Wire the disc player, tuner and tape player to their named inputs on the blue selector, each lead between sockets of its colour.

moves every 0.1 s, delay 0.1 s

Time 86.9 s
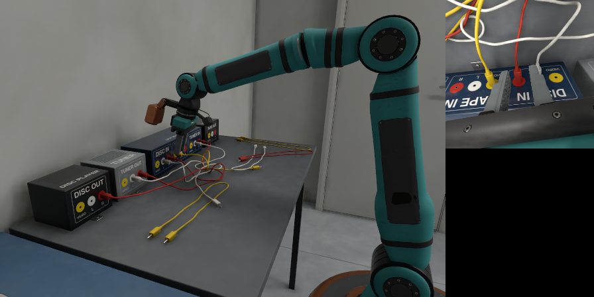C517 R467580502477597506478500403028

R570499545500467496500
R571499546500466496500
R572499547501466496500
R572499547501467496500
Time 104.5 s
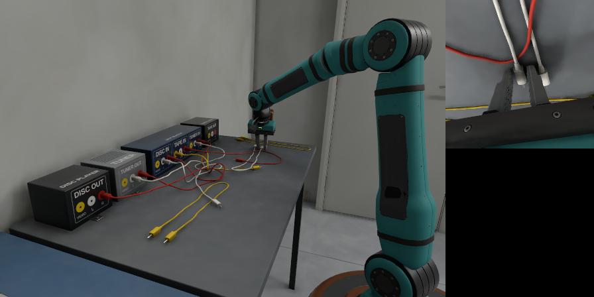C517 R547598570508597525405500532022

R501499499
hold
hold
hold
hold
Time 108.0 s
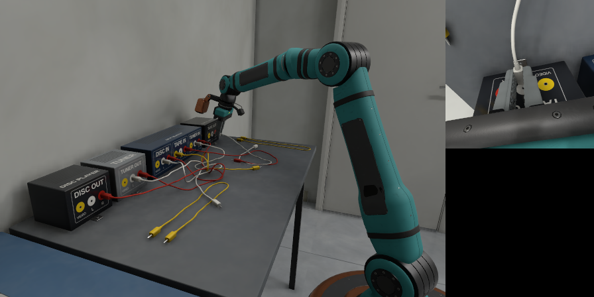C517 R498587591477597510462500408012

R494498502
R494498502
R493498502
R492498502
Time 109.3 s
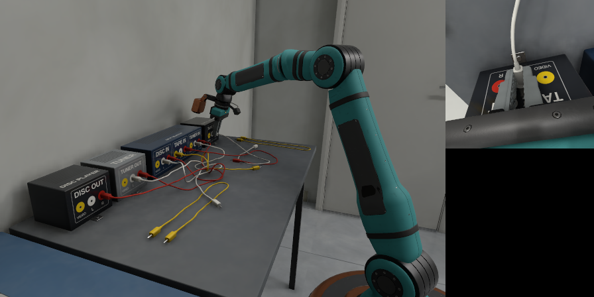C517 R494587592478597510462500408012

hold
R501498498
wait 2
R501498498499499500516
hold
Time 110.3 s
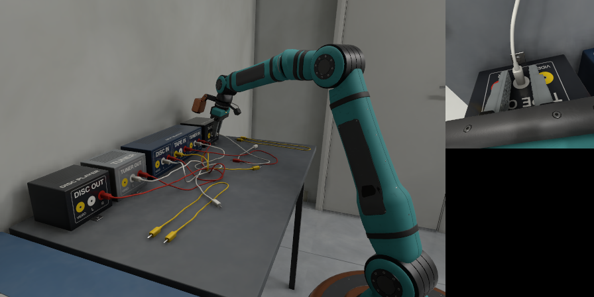C517 R494587592477597509462500407028

R507481495
R510475492
R512477482
R514485470500500499500
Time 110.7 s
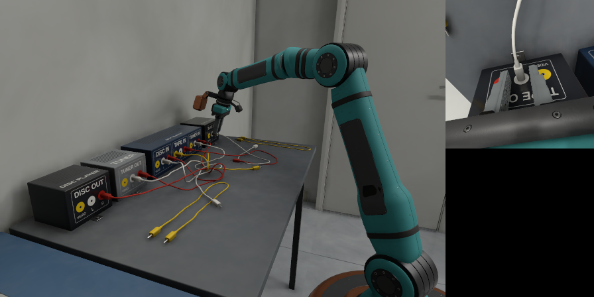C517 R496583591477597509462500407028

R517493453499500498500
R521496438499500496500
R525498428499500496500
R526498423498500496500
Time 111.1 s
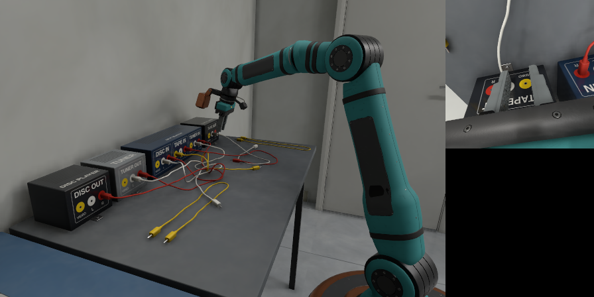C517 R501579578479597509462500407028

R526499421498499496500
R526499421498499496500
R525499424498499495500
R524499429498500496500
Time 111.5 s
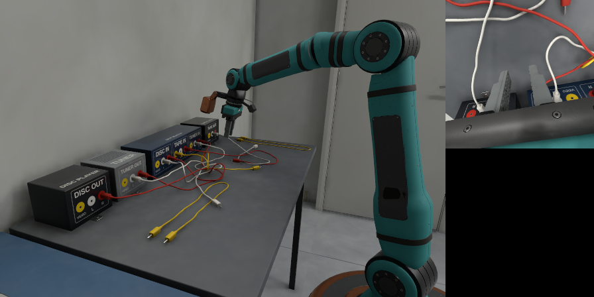C517 R510579552483598507463500407028

R519503443498500497500
R514509459499500498500
R508513476
R504514489499500499500
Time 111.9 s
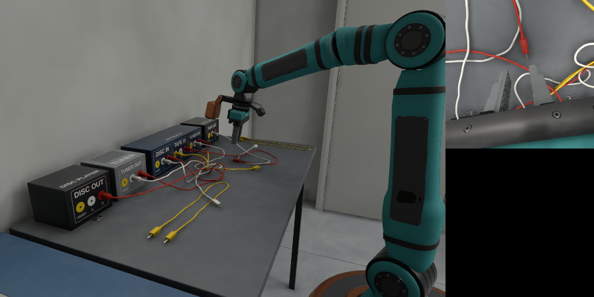C517 R516580532487599506463501407028

R502510495
hold
hold
R500499499
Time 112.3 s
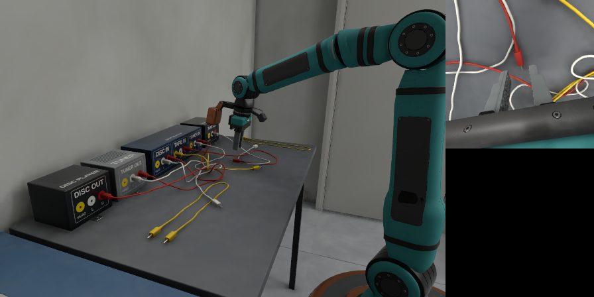C517 R517585529488599505463500407028

hold
hold
hold
R501501499500500500494
R501504499
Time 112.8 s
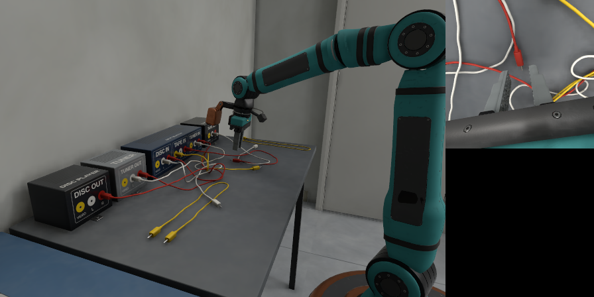C517 R517585529488599505463500407028

R501513499
R501520499501500501500
R501526499
R500527500
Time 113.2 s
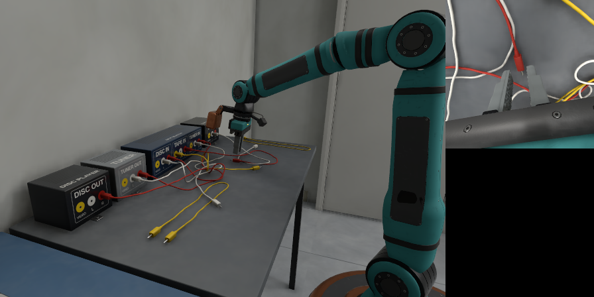C517 R517590529488599505463500407022

R500521499
R500514499
R501505499
hold
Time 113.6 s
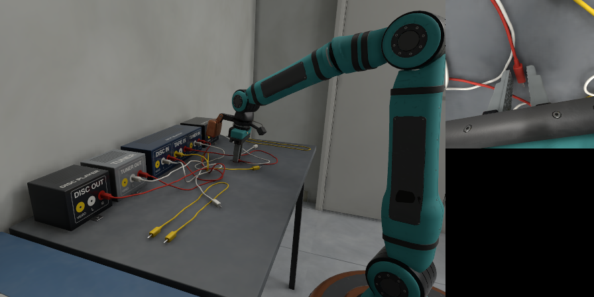C517 R517597529487599505463500407022

hold
R501499499500500500478
hold
hold
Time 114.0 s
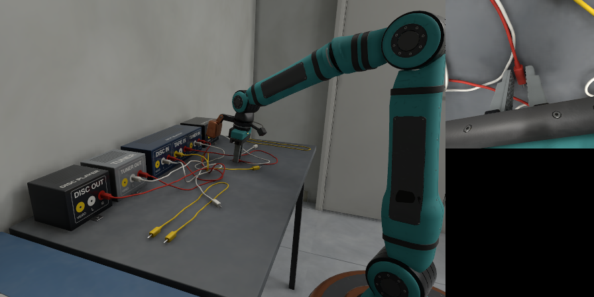C517 R517597529487599505463500407012

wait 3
R500491499
R500482500
R500464503
R499451510
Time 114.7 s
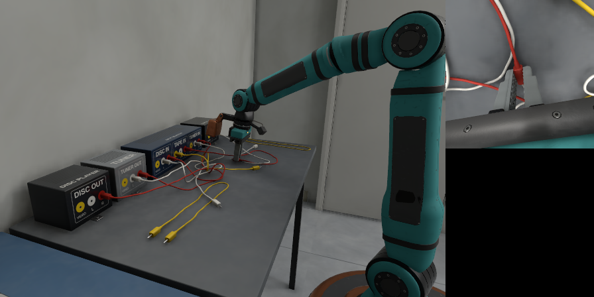C517 R517595529487599505463500407012

R497454527
R495467546
R492483565
R491493578
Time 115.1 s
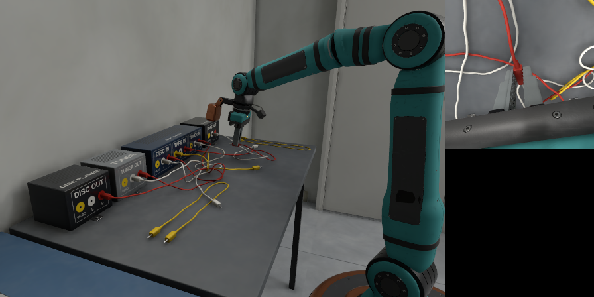C517 R516581537487599505463500407012

R491497585500501500500
R491499587
R490498587
R490499584
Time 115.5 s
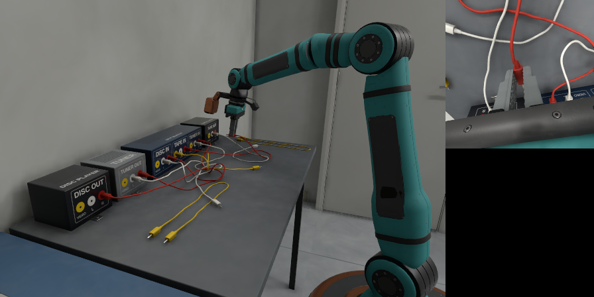C517 R513580564487599504462499407012

R491499574
R491502561
R487508542
R483516526
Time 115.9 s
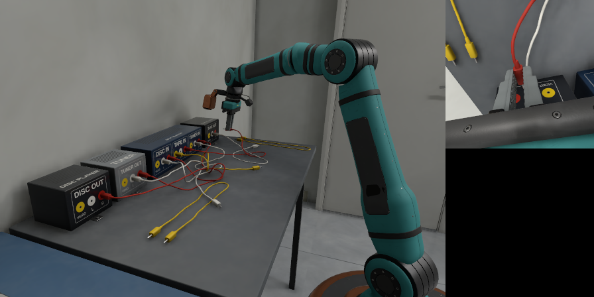C517 R510580590487599504462499407012

R483518514
R487514507
R493508503
R497502500
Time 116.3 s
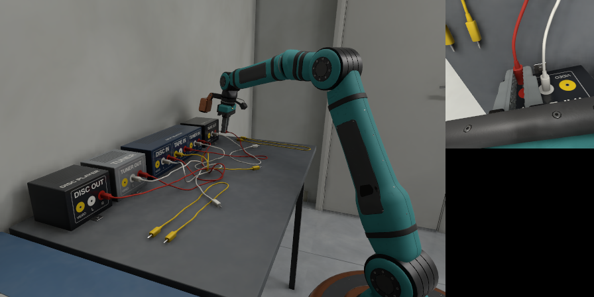C517 R504586598487599505462500407012

hold
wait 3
R500498499
R498499500
R496499501
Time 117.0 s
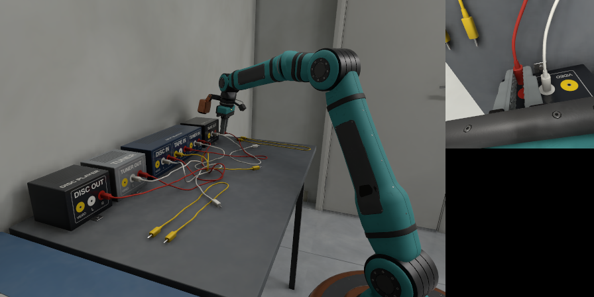C517 R503587598487599505462500407012

R495499501
R494498502
R495498501
R495498502
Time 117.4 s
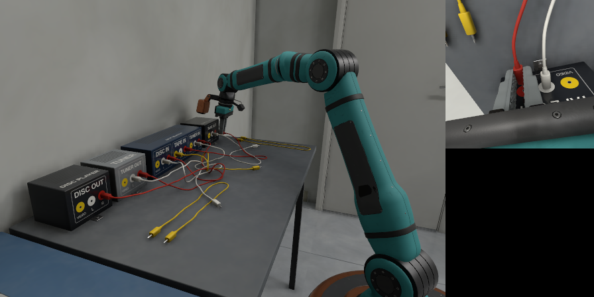C517 R502587599487599505462500407012

R495498501
R495498501
R494498501
R494498502
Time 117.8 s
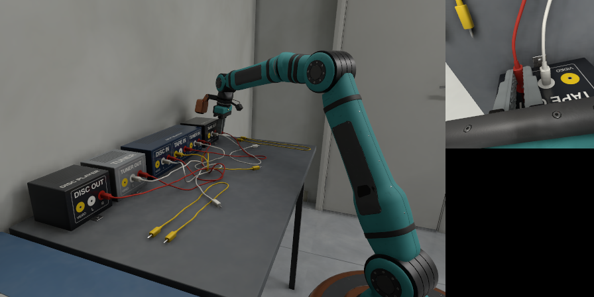C517 R500587599487599505462500407012

R493498502
R493498501
R492498502
R492499502501500501500
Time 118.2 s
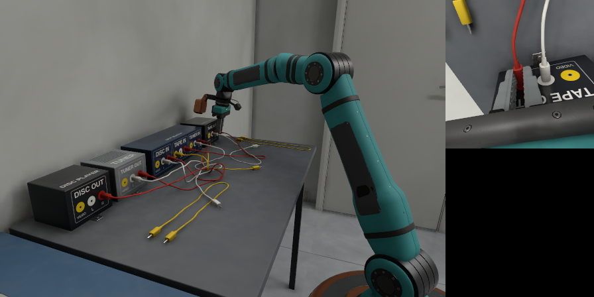C517 R499587600488599504462499407012

hold
hold
R499499499
R501499498
R502499498
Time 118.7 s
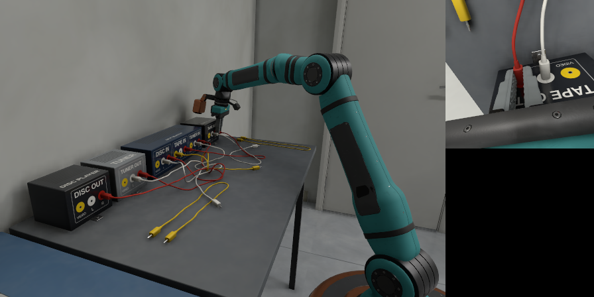C517 R498587600489599504462500407012

hold
hold
R501498498500500500516
hold
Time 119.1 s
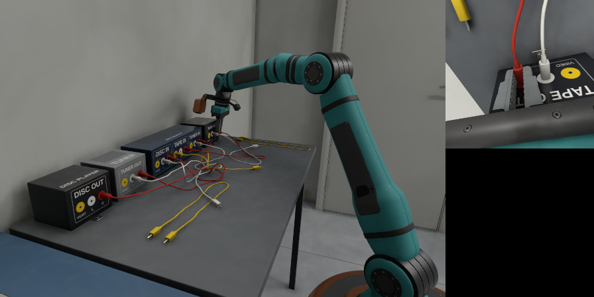C517 R498587600488599505462500408012

hold
hold
R501497499
R503491498
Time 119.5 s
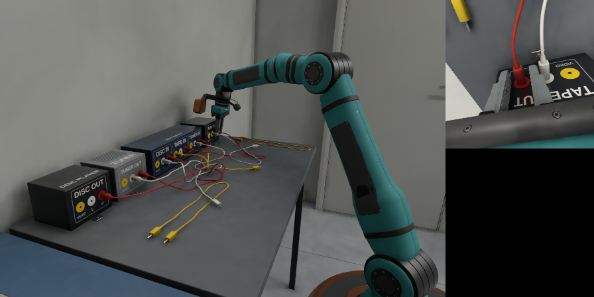C517 R498587600488599505462500408028

R506483496
R510477494500503500500
R514476493500508500500
R519482490501521501500
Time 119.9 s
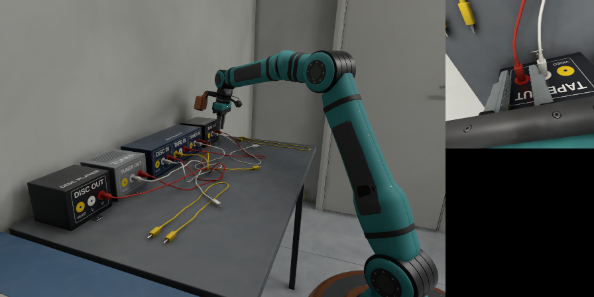C517 R500582599488599505460500408028

R525490487501534502500
R531496483502548503500
R535497481502556503500
R537498480503561502500
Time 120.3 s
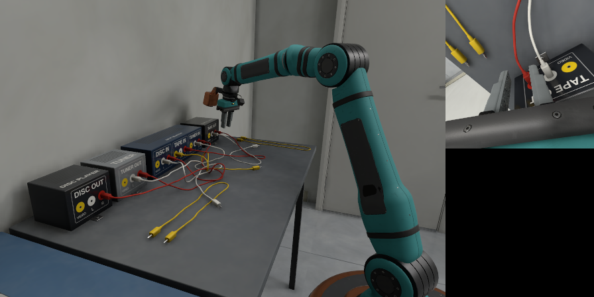C517 R508579595489599511427500432028

R538498479503563501500
R539499479504563500500
R539498479504563500500
R539499479504563499500
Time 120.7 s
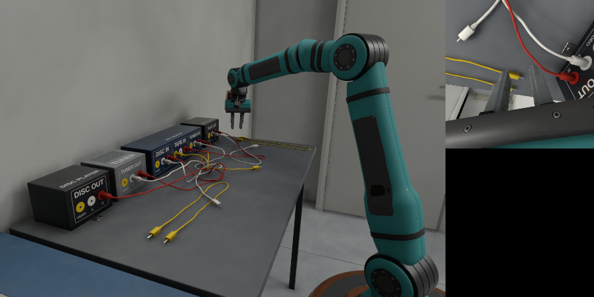C517 R521579588499598519400500497028

R539499479503563499500
R538499479503561498500
R535499481502556497500
R527505485501544497500
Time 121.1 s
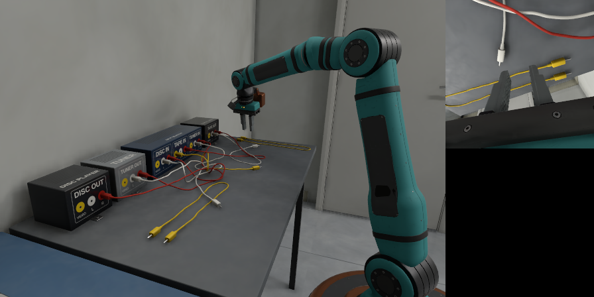C517 R533579581514597518423499564028

R519512490501531498500
R510516494500517499500
R505515496
R502509498
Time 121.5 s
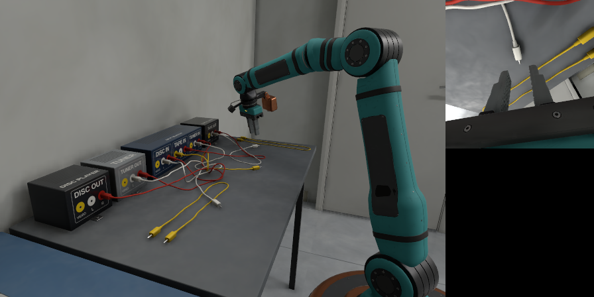C517 R539583578521597513450499587028

hold
R501500499
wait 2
R500500499
R500504499
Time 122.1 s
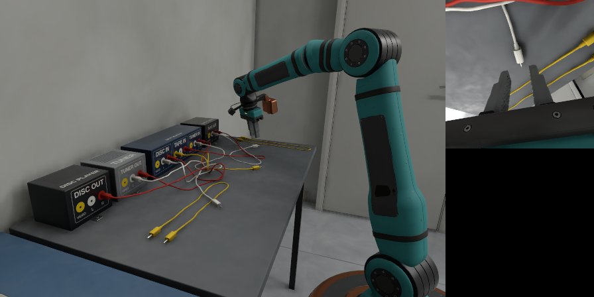C517 R540585578522597512451500587028

R500512499
R500521499501500499500
R500526499
R500528499
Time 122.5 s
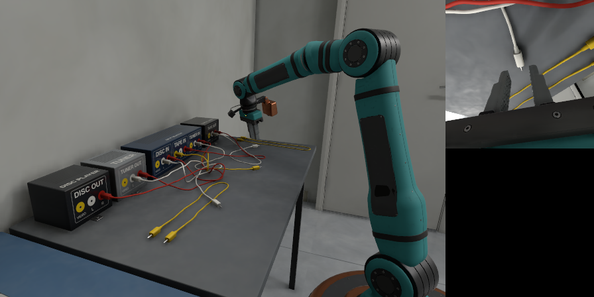C517 R540589578522597513451500587028

R500521499
R501513499
R501505499
hold
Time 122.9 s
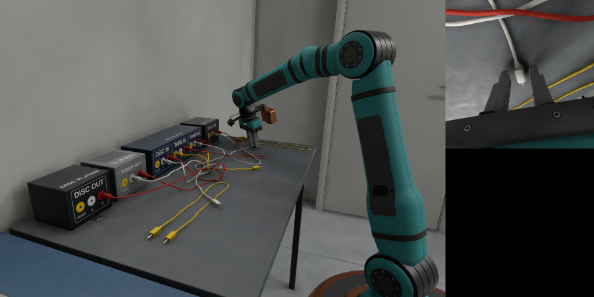C517 R539597578523596513451500587028

hold
R501499499500500500472
hold
hold
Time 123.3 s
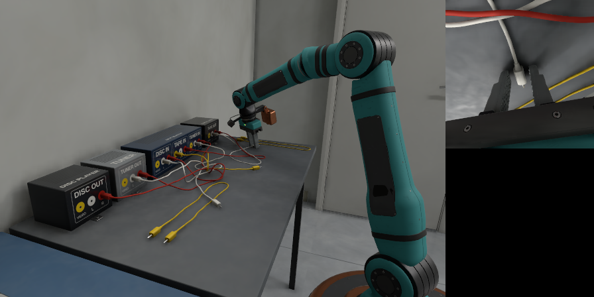C517 R539598578523596513451500587022

R500498499
hold
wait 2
R503498500
R506496502501500499500
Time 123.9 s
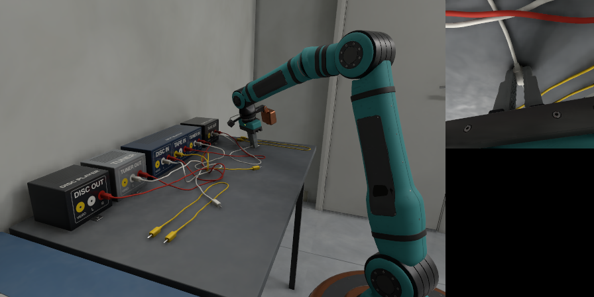C517 R539598578523596513451500587012

R513486506503500495500
R519475510507499489500
R523461512511497483500
R523454512513492479500
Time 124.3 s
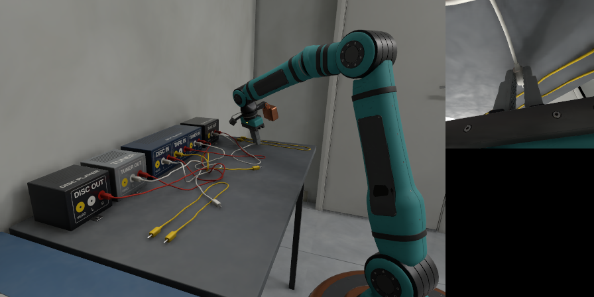C517 R544593581530594517450500587012

R518459509513482481500
R511470505510472486500
R501483498507463493500
R491491490503458498500
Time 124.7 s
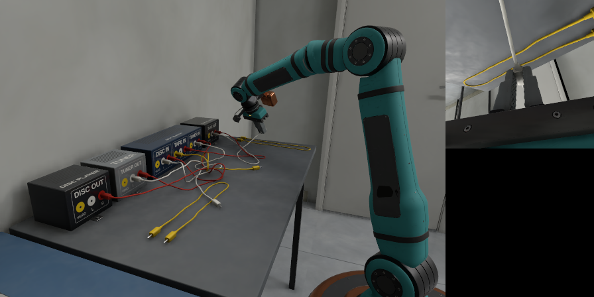C517 R549581584541583537432501574012

R476496477499455502500
R462498464495454503500
R449499452493454503500
R441499444492454503500
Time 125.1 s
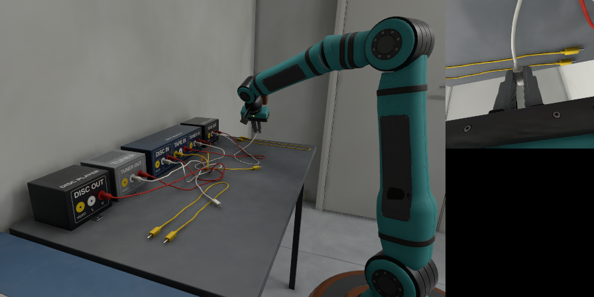C517 R541580576518584551405501531012

R436499441491454502500
R435499439490454501500
R434499439490454499500
R435499439490454498500
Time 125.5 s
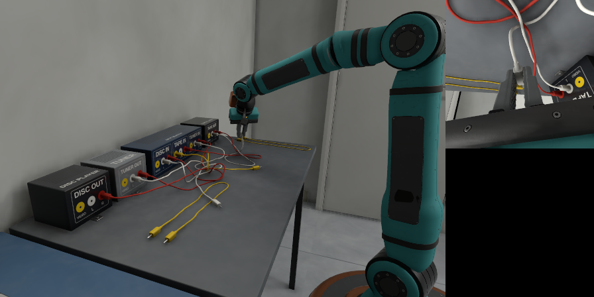C517 R520580558492589544402502479012

R435499439491454497500
R435499438491454496500
R435499438492455495500
R436499441493457494500
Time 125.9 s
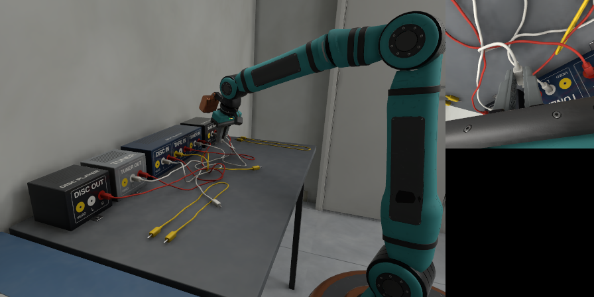C517 R498580538477594527427502432012

R442504450494465494500
R449508461495474495500
R460514477496485497500
R469518489
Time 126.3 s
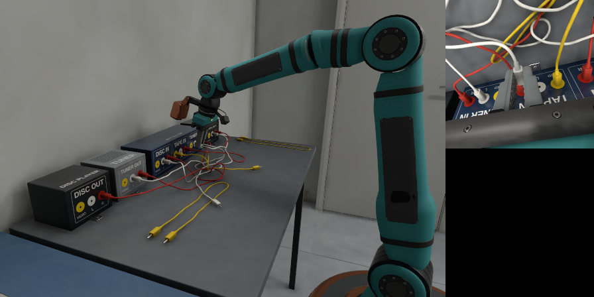C517 R479582522477597512458501409012

R480516498
R488511501
hold
hold
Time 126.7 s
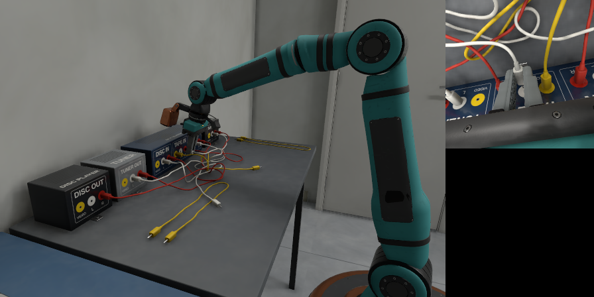C517 R472587522477597510462500408012

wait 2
R499499499
R497499499501500501500
R495499500
R495499501
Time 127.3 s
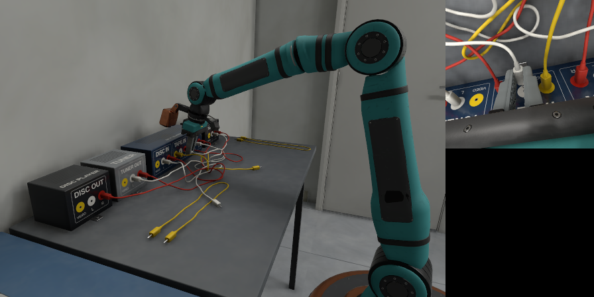C517 R471588522477597510462500408012

R494499502500500501500
R494499502
R494498502
R494498501
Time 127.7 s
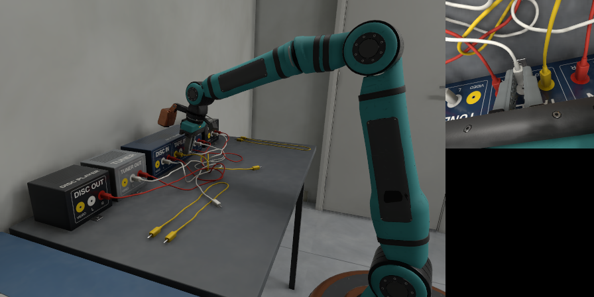C517 R469588523476597510462500408012

R493498501
R493499502
R492499502
R492499502
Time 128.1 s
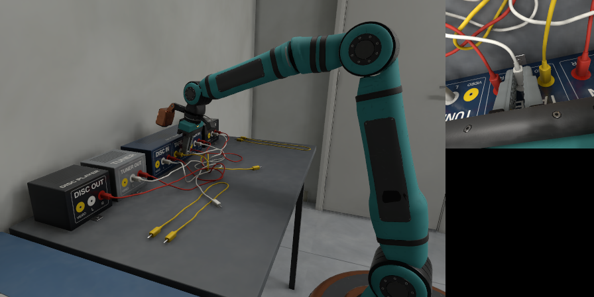C517 R468588523476597510462500408012

R492499502
hold
hold
R499499499
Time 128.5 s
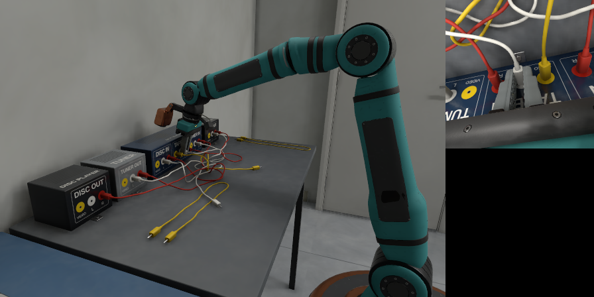C517 R466588524477597510462500408012

R501499498
R502499498
hold
hold
R501499498500499500516
